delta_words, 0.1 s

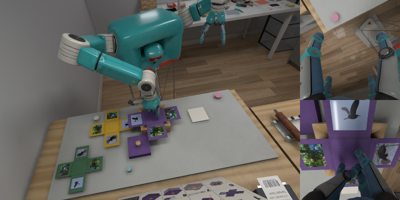R -42 629 519, 3 100 6, 59 -6 81, 0, tips 0 19 114, 24 0 132, 0 27 132, -25 0 132. L 279 403 804, 0 100 0, -87 0 -50, 126, tips 0 73 123, 73 0 123, 0 -73 123, -73 0 123. Base. Camera 729, -6 72 69, 100 9 0

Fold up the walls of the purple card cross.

Rt500506495i494500499m500491499r507500498
